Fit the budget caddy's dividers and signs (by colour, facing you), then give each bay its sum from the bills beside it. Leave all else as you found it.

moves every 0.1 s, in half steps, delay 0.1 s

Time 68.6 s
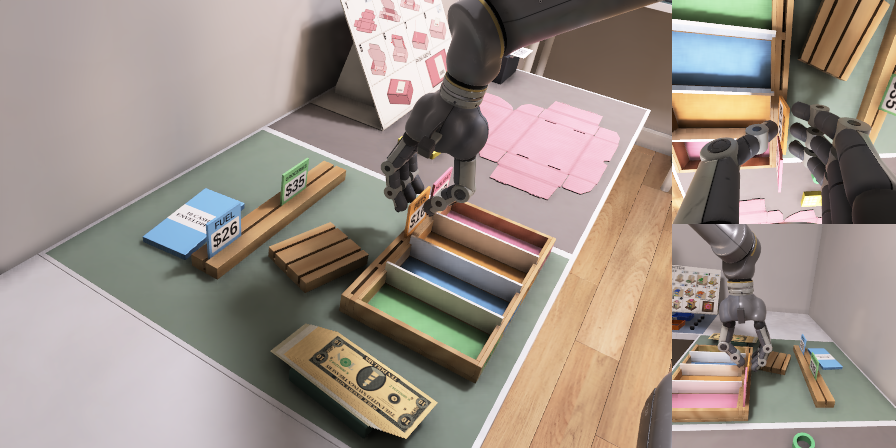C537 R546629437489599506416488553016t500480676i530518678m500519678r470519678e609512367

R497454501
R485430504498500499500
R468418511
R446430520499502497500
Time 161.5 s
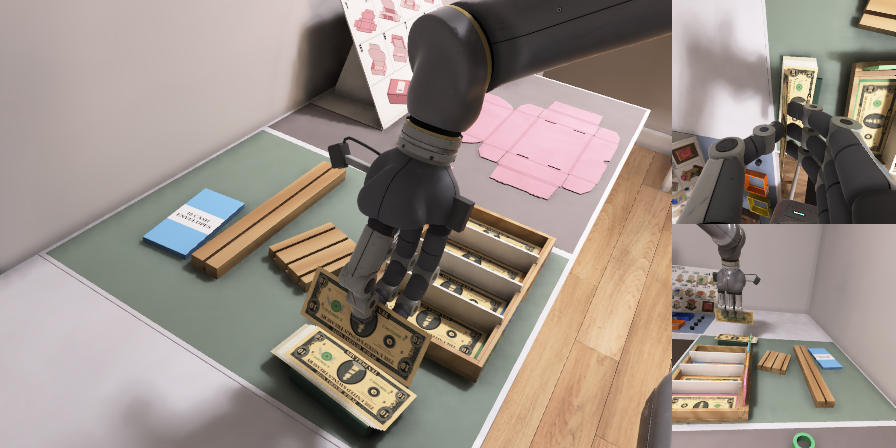C537 R523612366481595476558531575000t500490674i530511678m500512678r470511679e612505336

R566460570498494499500
R570482575498494499500
R569510572498492499500
R563538567498492499500
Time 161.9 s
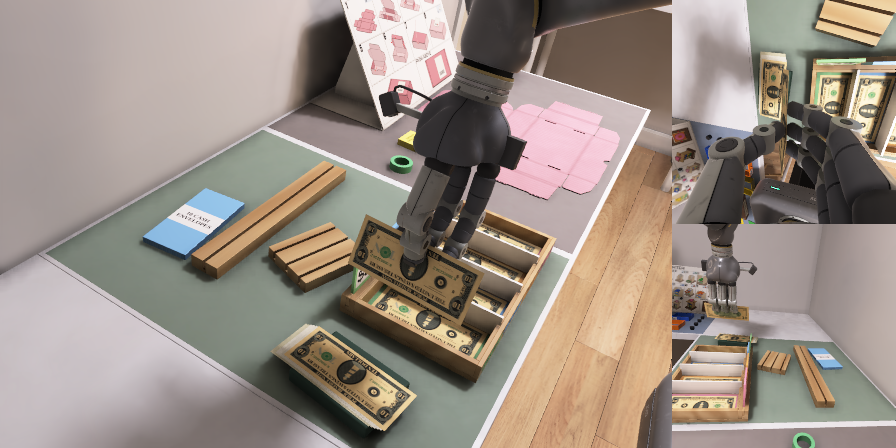C537 R538608382481595474554532578000t500490674i530511678m500512677r470511679e616504336

R545566549500494500500
R526582528500494500500
R511576510
R500564500
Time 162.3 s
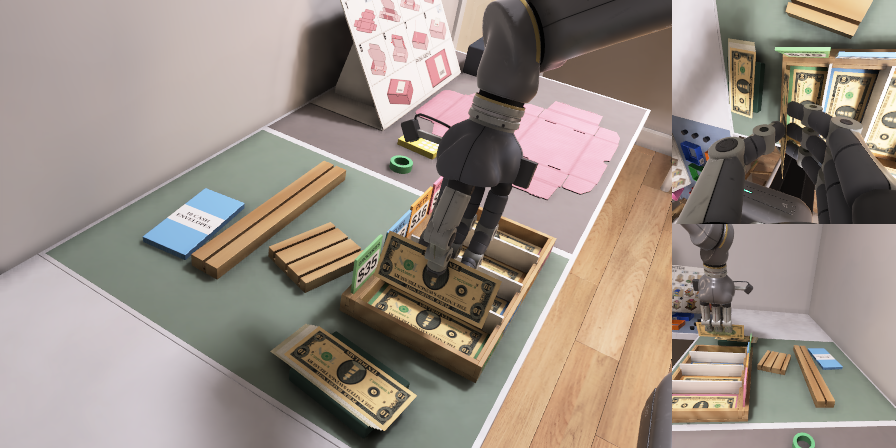C537 R545624389483594472551533580000t500489674i530511678m500512677r470511679e609506343

R496552494
R495542491
R496524494
hold
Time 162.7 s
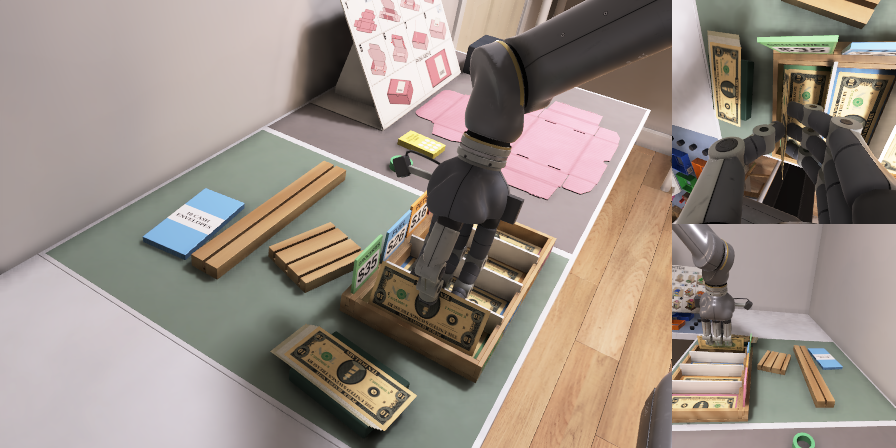C537 R544633388483595472551533580000t500489674i530511678m500512677r470511679e605507346

hold
hold
Rt500497502i500501500m500500501r500501500
Rt500486502i500510500m500509501r500510500
Rt500475501i500517500m500520500r500516499
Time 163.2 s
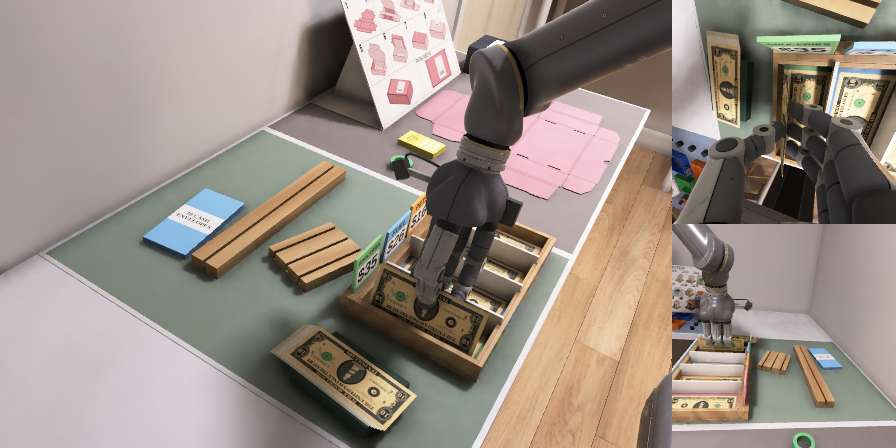C537 R544633388483595473551532580000t500489675i530511678m500512678r470511679e605507346

Rt500471500i500525500m500524500r500525500
Rt500474500m500520500r500519500
Rt500484500i500517500m500516500r500518500
Rm500509500
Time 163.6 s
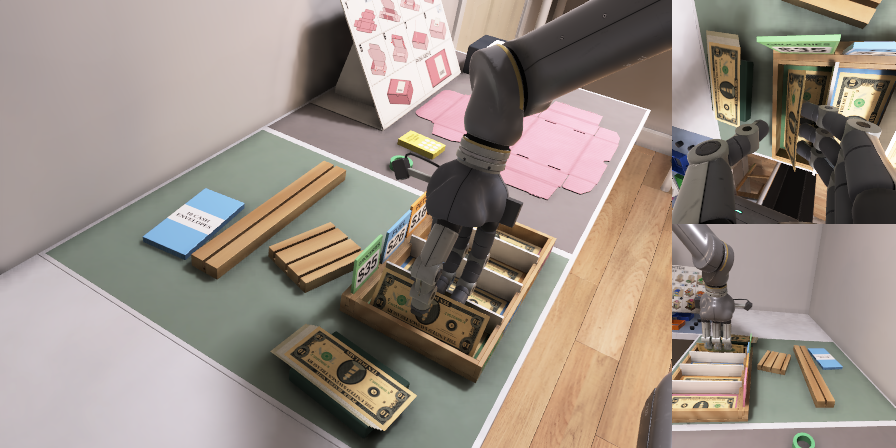C537 R544633388483595473551532580052t500460676i530535678m500535678r470534678e605507346

hold
hold
hold
Ri500501500
R500486500
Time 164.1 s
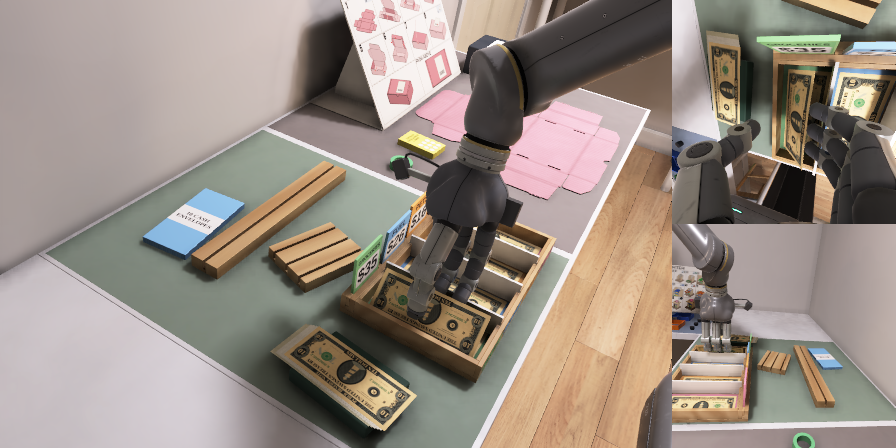C537 R544633388483595473551532580063t500455676i530542678m500542678r470542678e605507346

R498466499
R484464483499502502500
R460480458497504501500
R443498443497506501500
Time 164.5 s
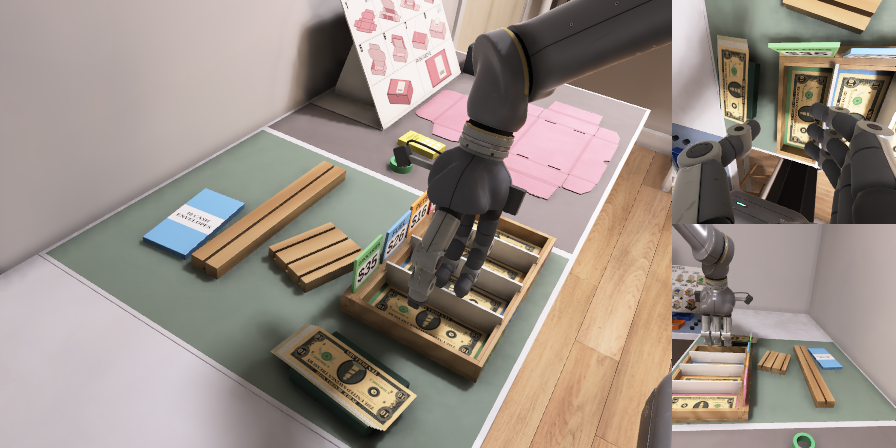C537 R542627385482594473552533579064t500455676i530542678m500542678r470542678e608506343

R437508438496508503500
R438512436496508503500
R438514436496508503500
R438516436496508505500
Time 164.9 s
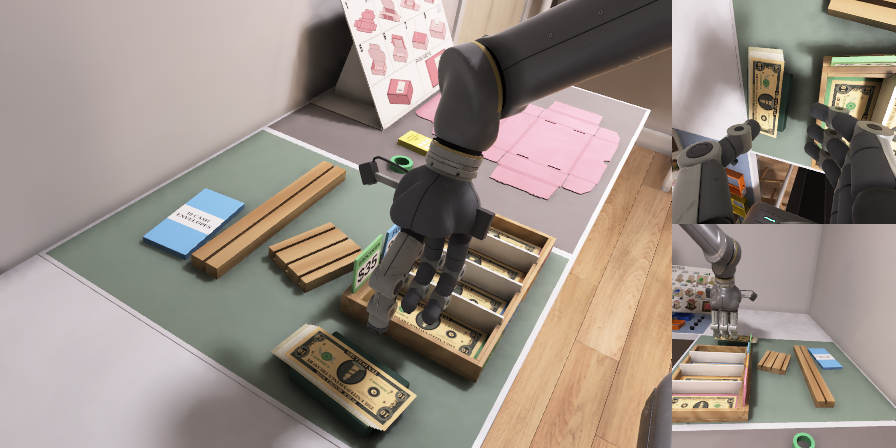C537 R527629371479594471556535575064t500455676i530542678m500542678r470542678e604506342

R438518436496508505500
R448522448496508503500
R460526463498504504500
R479520479
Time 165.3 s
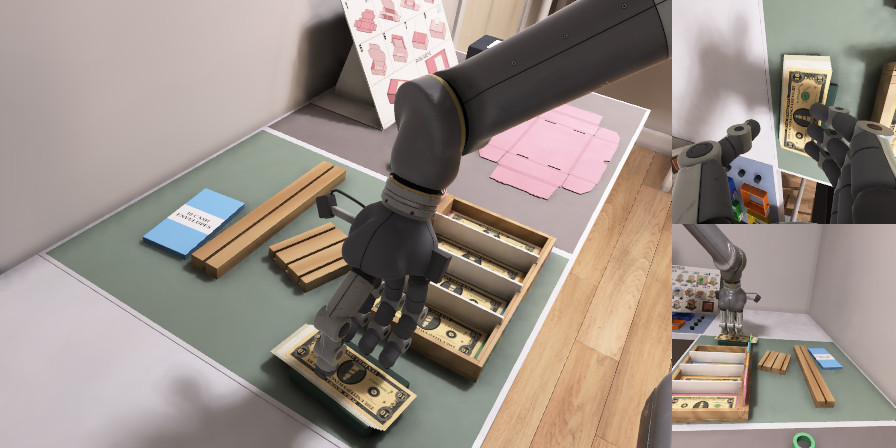C537 R515633358476592470559538571064t500455676i530542678m500542678r470542678e598508343

R493510492
hold
hold
hold
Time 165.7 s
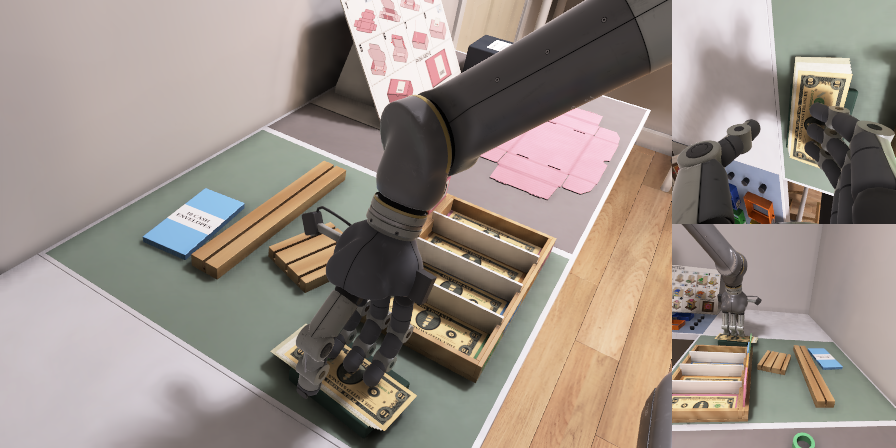C537 R513635357475592470559539571064t500455676i530542678m500542678r470542678e597508343

hold
R500506500
R499510497
R500508500
hold
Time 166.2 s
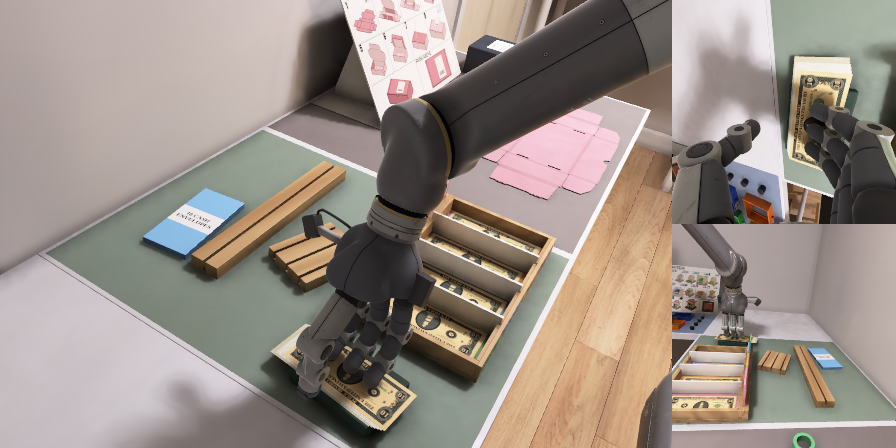C537 R513637356475592470559539571064t500455676i530542678m500542678r470542678e597508343

R509500509
R514500516
R516500521
R516500521
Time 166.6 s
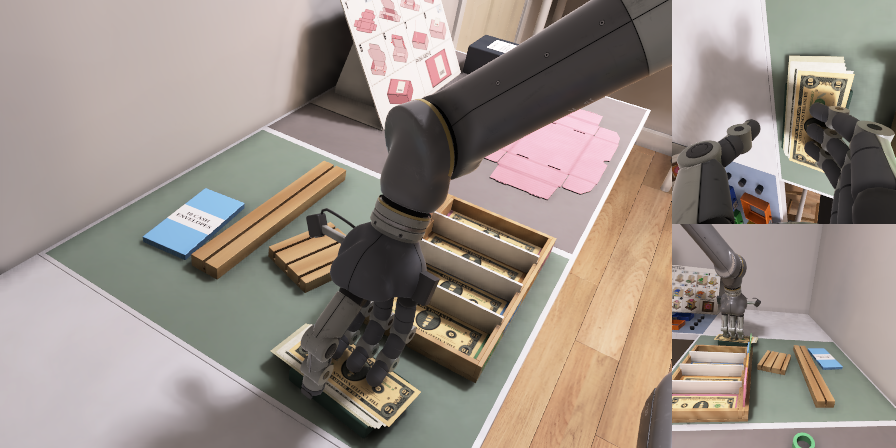C537 R515637359475592470559539571064t500455676i530542678m500542678r470542678e597508344

R512494512
R506490505
R501492503
hold
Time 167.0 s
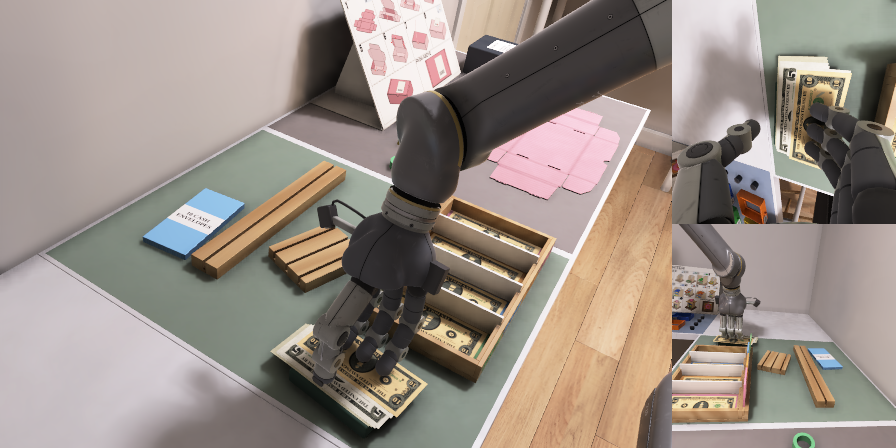C537 R517636361475592470559539571064t500455676i530542678m500542678r470542678e599508343

R500500500
hold
hold
R495500496
R490500488
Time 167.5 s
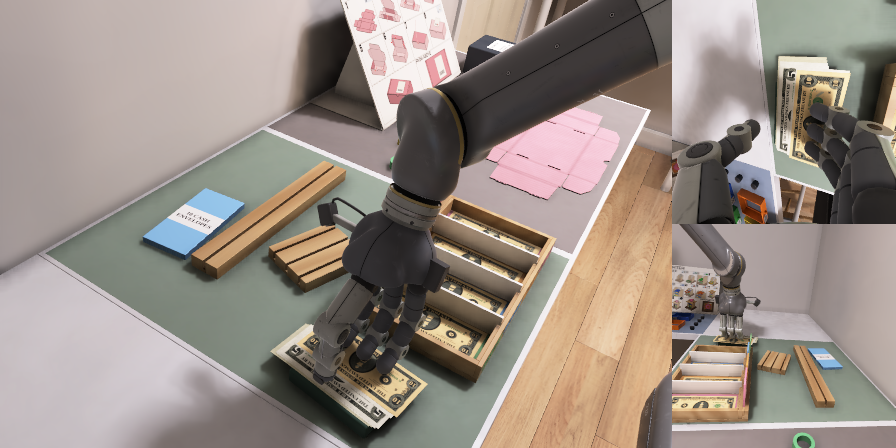C537 R517635361475592470559539571064t500455676i530542678m500542678r470542678e599508343

R493504492
R497508496
R502508501
hold
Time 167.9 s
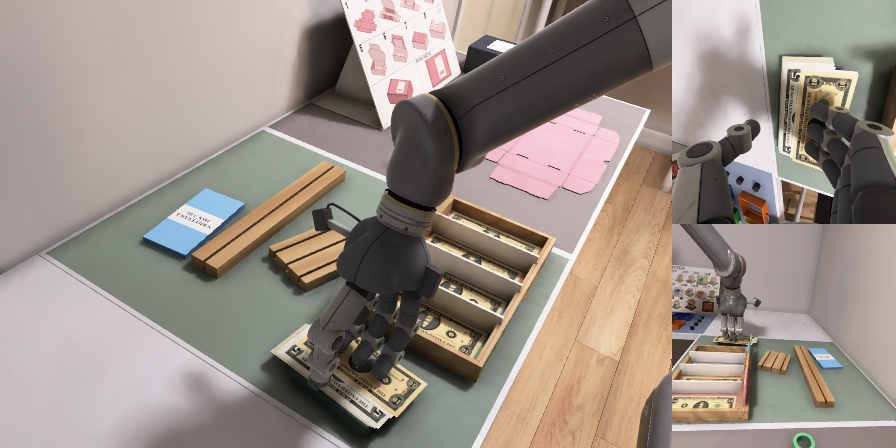C537 R516637360475592470559539571064t500455676i530542678m500542678r470542678e598508344

R504500506
R506498510
R505494507
R504490502
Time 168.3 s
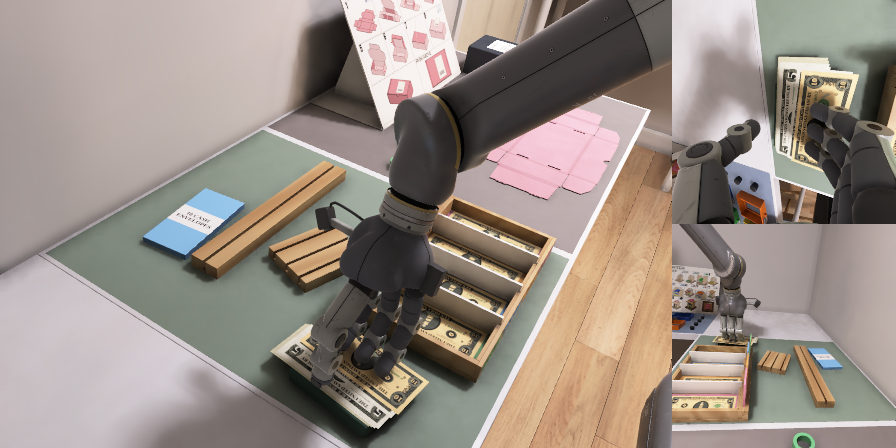C537 R517636361475592470559539571064t500455676i530542678m500542678r470542678e598508344

R502492501
hold
hold
hold
R508496511504500497500t500496500i500504500m500504500r500504500
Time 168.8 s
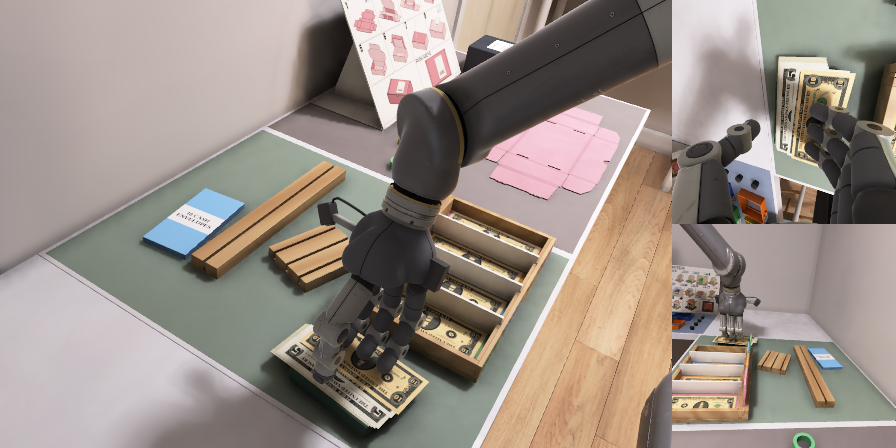C537 R517635362475592470559539571064t500455676i530542678m500542678r470542678e599508343

R514492520505502494500t500488500i500512500m500512500r500512500
R516498521507502495500m500512500
R517508520507500495500
R516518517504498495500
